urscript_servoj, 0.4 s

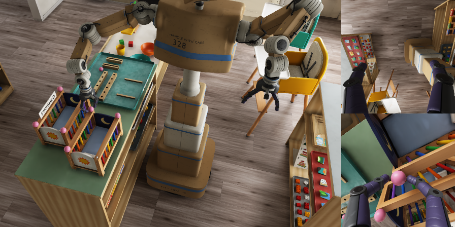R joints 52 62 -66 75 -75 -14 127, 347 -496 190, 0 0 -100, 88 -47 0, 35, tips 0 -26 146, 0 25 146. L joints -18 146 15 120 -48 37 -118, 324 373 484, 0 0 -100, 0 -100 0, 126, tips 0 75 146, 0 -74 147. Torso joints 727. Base. Camera 1294 194 1439, -63 -15 -76, -27 96 4
servoj([0.9138, 1.0737, -1.1590, 1.3161, -1.3171, -0.2424, 2.2128]) # right
rq_move(185) # right
set_thumb([0.000, -0.026, 0.146]) # right
set_index([0.000, 0.025, 0.146]) # right
servoj([-0.3172, 2.5548, 0.2621, 2.0931, -0.8300, 0.6468, -2.0554]) # left
rq_move(0) # left
set_thumb([0.000, 0.075, 0.146]) # left
set_index([0.000, -0.074, 0.147]) # left
set_torso([0.727])
set_base([0.000, 0.000, 0.0000])

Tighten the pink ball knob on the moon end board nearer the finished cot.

servoj([0.9821, 1.0847, -1.2789, 1.3279, -1.2712, -0.2000, 1.2366]) # right
rq_move(183) # right
set_thumb([0.000, -0.027, 0.146]) # right
set_index([0.000, 0.026, 0.146]) # right
set_base([0.000, 0.000, 0.0001])
